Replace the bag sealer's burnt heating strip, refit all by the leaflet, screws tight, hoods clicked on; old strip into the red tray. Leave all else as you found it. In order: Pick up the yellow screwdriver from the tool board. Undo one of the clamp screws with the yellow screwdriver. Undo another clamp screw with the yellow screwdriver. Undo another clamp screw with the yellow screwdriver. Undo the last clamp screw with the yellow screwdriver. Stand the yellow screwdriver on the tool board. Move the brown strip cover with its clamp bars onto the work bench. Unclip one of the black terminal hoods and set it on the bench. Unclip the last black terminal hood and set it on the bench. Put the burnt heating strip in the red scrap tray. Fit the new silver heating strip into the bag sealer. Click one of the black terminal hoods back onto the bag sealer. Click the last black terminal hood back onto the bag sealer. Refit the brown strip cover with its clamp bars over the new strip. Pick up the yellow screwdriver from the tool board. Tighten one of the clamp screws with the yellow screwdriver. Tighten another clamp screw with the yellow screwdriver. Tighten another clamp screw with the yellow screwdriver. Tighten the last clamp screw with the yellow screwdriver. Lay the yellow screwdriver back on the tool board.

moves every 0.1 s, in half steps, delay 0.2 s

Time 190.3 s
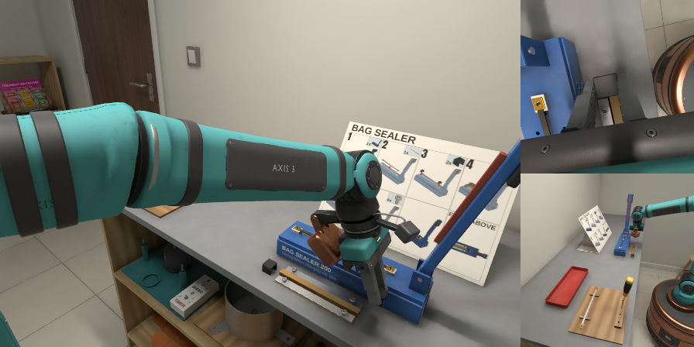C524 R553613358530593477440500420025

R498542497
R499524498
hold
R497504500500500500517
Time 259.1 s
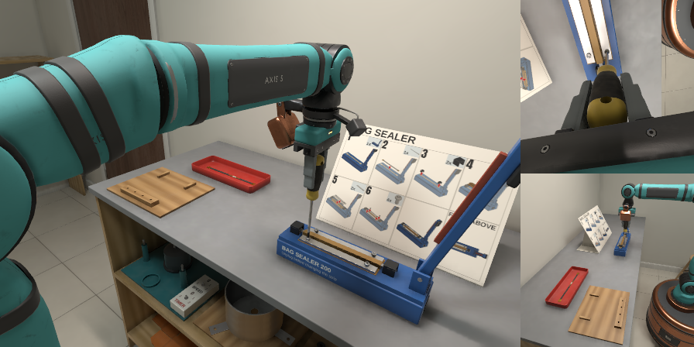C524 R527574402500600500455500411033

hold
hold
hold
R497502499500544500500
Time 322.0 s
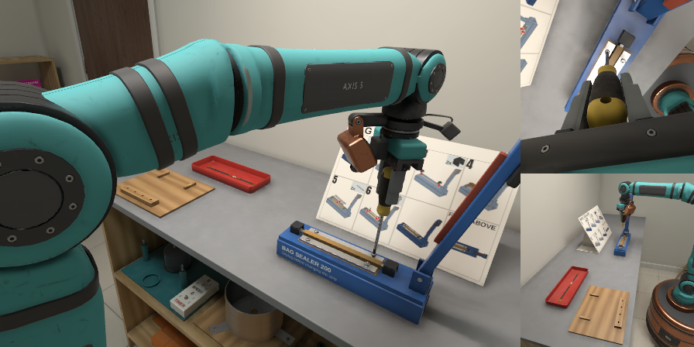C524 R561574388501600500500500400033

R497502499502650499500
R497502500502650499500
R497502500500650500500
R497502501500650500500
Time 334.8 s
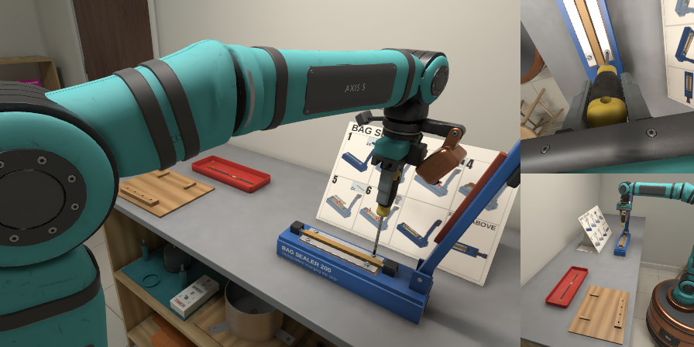C524 R561575388499600501574500568033

R498502499500646500500
R498502500500646500500
R498502500500646500500
R498502498500626500500
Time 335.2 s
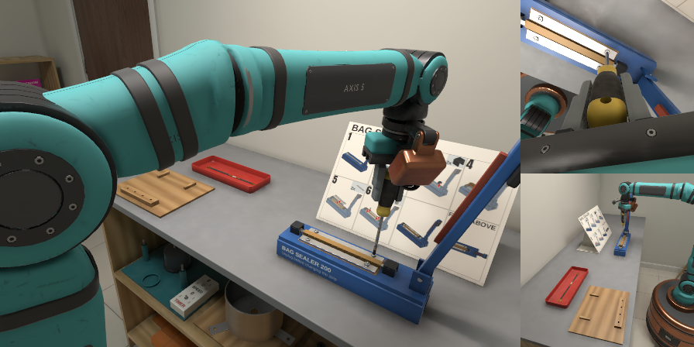C524 R561575388500600501599500484033

R497502499500584500500
hold
hold
hold
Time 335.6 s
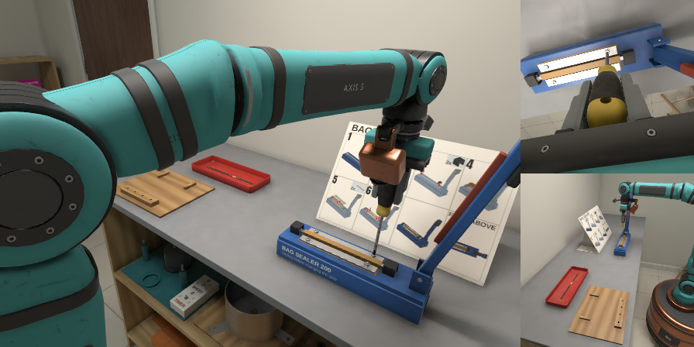C524 R561575388500600500576500435033

hold
R497494500
R497490500500494500500
R497488500500456500500
R496488498501412499500
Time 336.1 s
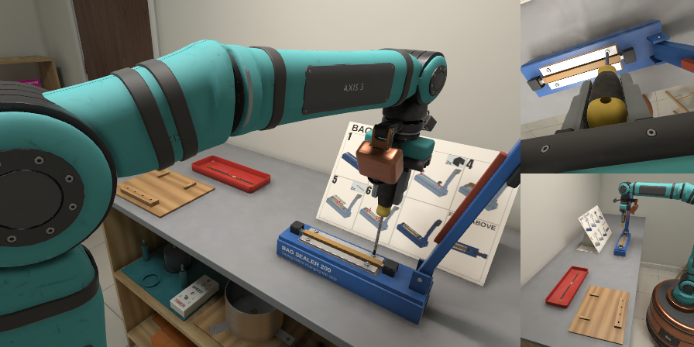C524 R561575388500600500575500433033

R498494497502378499500
R496498498502362499500
R497500499499358498500
R498500500500356498500
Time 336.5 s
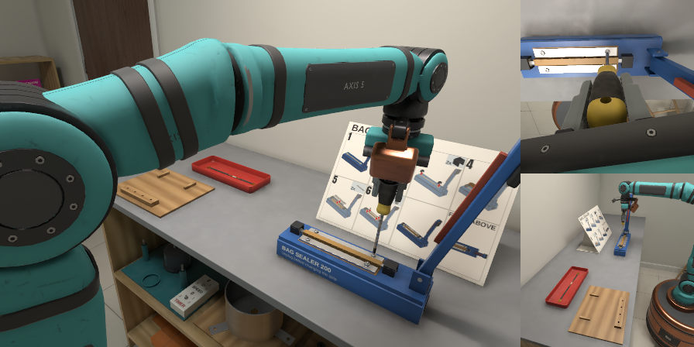C524 R561573388500600501594500465033

R498498500500356498500
R498498500500356500500
R496496498500358500500
R497496498500358500500
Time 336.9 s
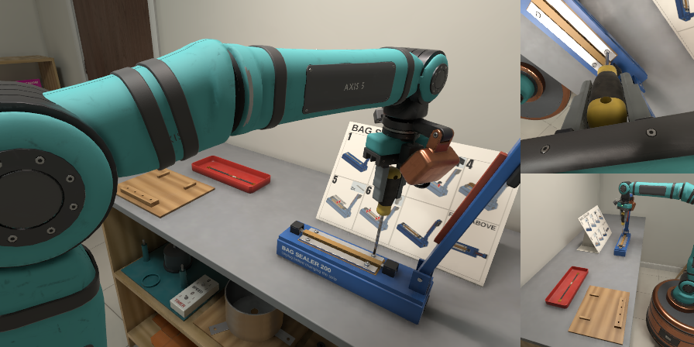C524 R561574388500600501585500552033

R497496500501356499500
R497496499502356499500
R497498499500356500500
R496498498500356500500
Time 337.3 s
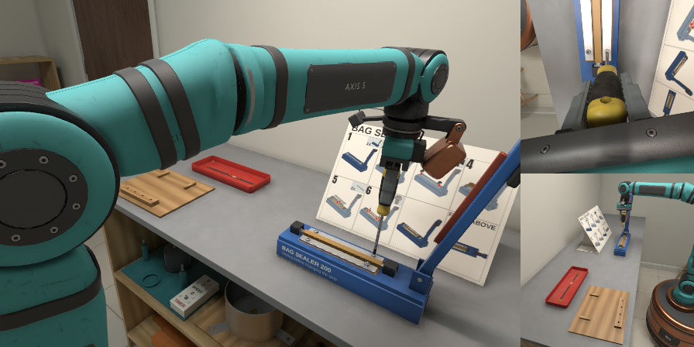C524 R561574388499600500522500598033

R496498498500356500500
R496496499500356500500
R496496498500356500500
R498496499500356500500
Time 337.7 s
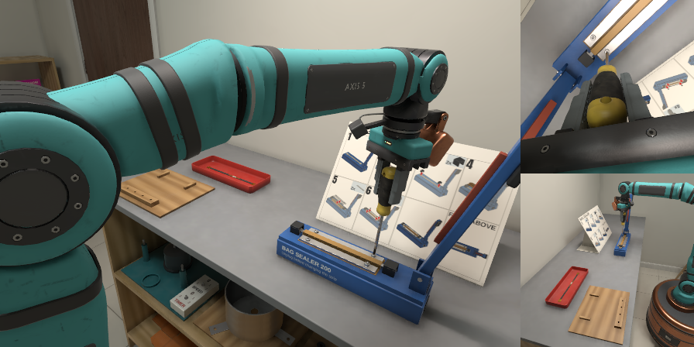C524 R561574388499600499445500583033

R499496498500356500500
R497496499500356500500
R498496499500356500500
R496498498500356500500
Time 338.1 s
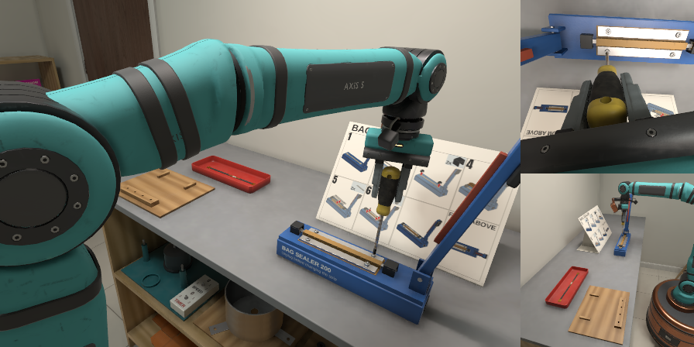C524 R561574388500600499402500517033

R498498498500356500500
R499498497500360500500
R498500499499392502500
R497504497499440501500
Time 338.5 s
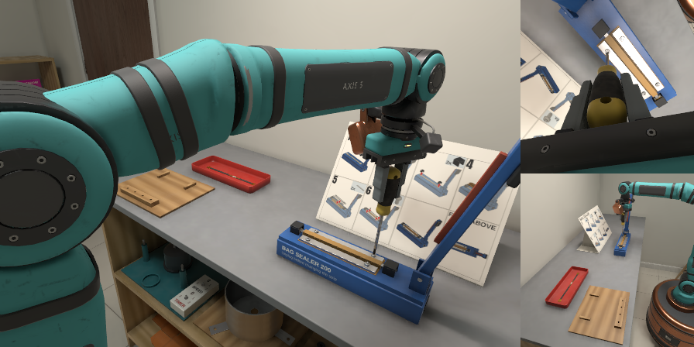C524 R561574388501600499419500441033

R497506500500510500500
R497504499500572500500
R497504500500616500500
R497502500500636500500
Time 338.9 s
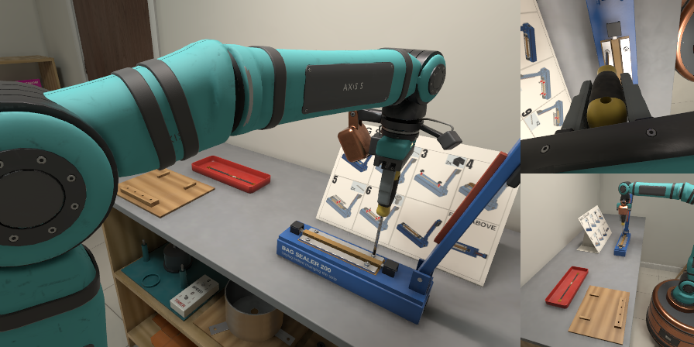C524 R561574388500600499439500421033

R497502500500644500500
R498502499500646500500
R498502499500646500500
R498502500500646500500
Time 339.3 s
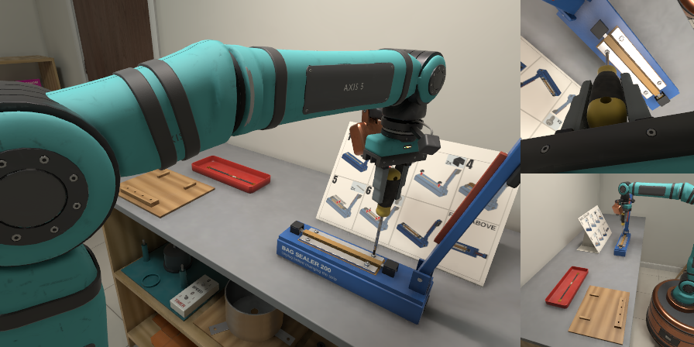C524 R561575388500600499402499482033

R496502498500646498500
R497502499499646498500
R497502499499646498500
R497502500500646500500
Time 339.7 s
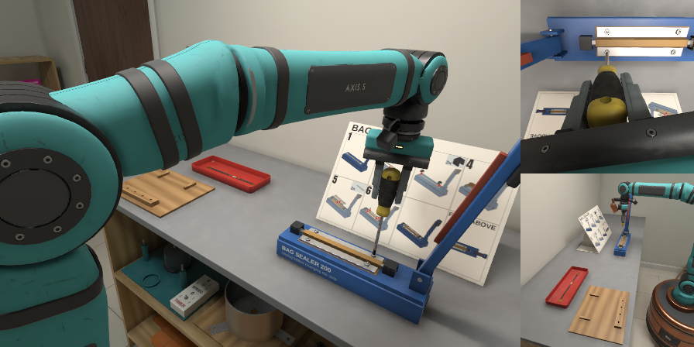C524 R561575388499600499419500558033

R497502500500646500500
R498502499500646500500
R498502500500646500500
R498502500500646500500
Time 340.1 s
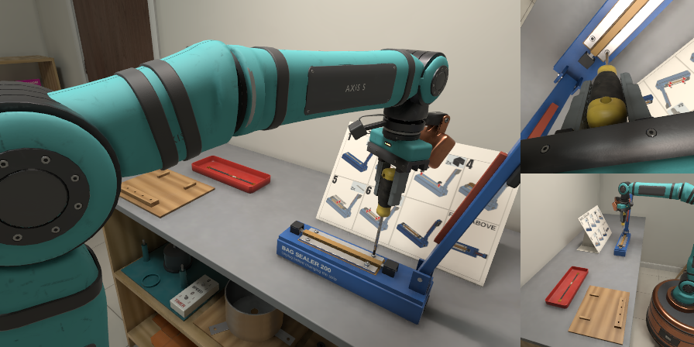C524 R561575388499600500486500599033

R498502500500646500500
R497502499499646498500
R497502499500646500500
R497502500500646500500
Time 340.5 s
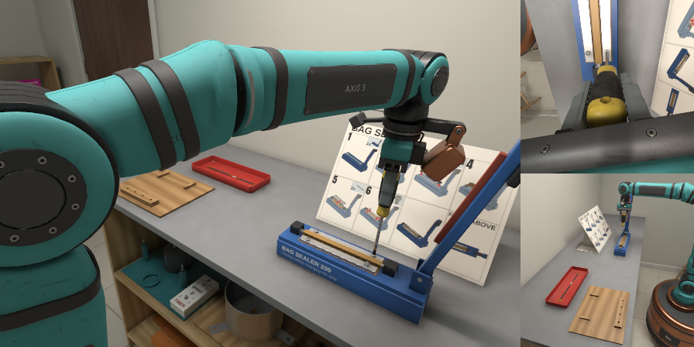C524 R561575388499600501554500584033

R498502499500646500500
R498502499500646500500
R498502500500646500500
R498502500500646500500
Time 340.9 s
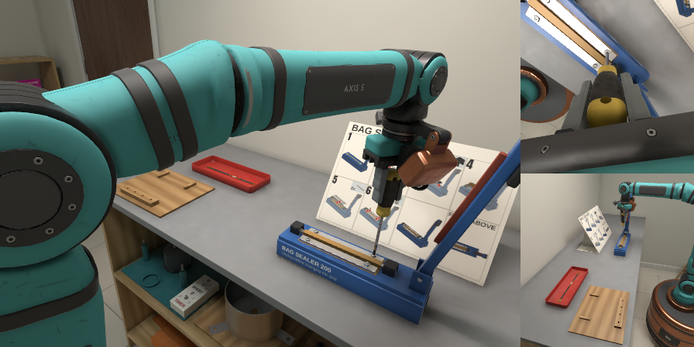C524 R561575388500600501598500519033

R498498498500618500500
R497492499500574500500
R497488499500506500500
R497488500500440500500
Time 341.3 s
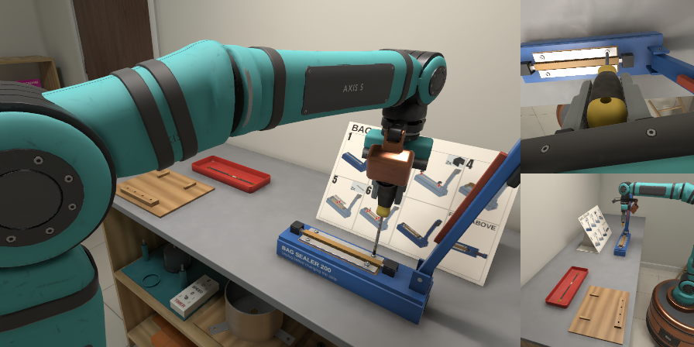C524 R561575388500600500580500440033

R497492500500392500500
R497498499500368500500
R497500499502360499500
R498500499501356498500
